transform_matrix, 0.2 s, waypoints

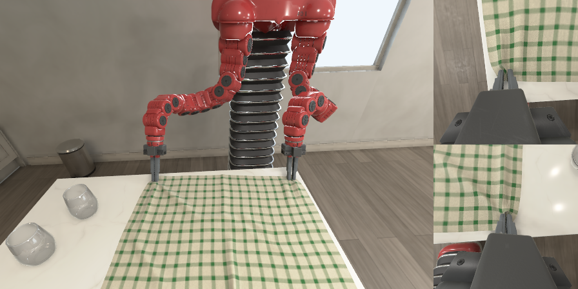R 516 -537 16, 48 -7 -87, -14 -99 1, 2. L 548 11 16, 31 0 -95, 0 -100 0, 8. Camera 1119 -306 582, -82 3 -57, 5 100 -2
right matrix: 0.865 -0.136 0.483 0.516 -0.115 -0.991 -0.072 -0.537 0.488 0.006 -0.873 0.016; gripper: 0.002
left matrix: 0.950 0.000 0.313 0.548 -0.001 -1.000 0.002 0.011 0.313 -0.002 -0.950 0.016; gripper: 0.008

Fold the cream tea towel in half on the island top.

right matrix: 0.869 -0.137 0.476 0.516 -0.118 -0.991 -0.069 -0.536 0.481 0.003 -0.877 0.012; gripper: 0.004
left matrix: 0.950 0.000 0.312 0.548 -0.001 -1.000 0.003 0.010 0.312 -0.003 -0.950 0.012; gripper: 0.005
